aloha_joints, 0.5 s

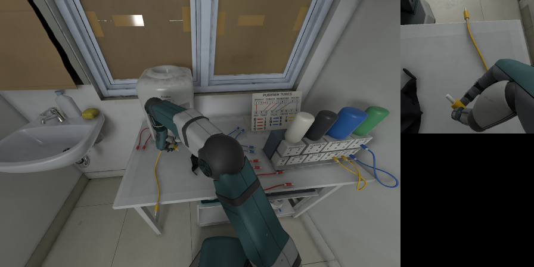R joints -50 38 64 81 -96, 450 415 893, 47 -37 -80, -68 42 -60, 1, tips 18 35 124, 16 58 126, 7 45 63. Torso joints 437. Base. Camera 22 190 1397, 73 15 -66, 20 -98 0
[-0.878, 0.661, 1.124, 1.411, -1.672, 0.01, 0.018, 0.035, 0.124, 0.016, 0.058, 0.126, 0.007, 0.045, 0.063, 0.437, 0.000, 0.000, 0.000]

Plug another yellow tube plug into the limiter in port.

[-0.878, 0.674, 1.097, 1.424, -1.677, 0.00, 0.020, 0.065, 0.110, 0.022, 0.028, 0.111, 0.007, 0.045, 0.063, 0.437, 0.000, 0.000, 0.000]
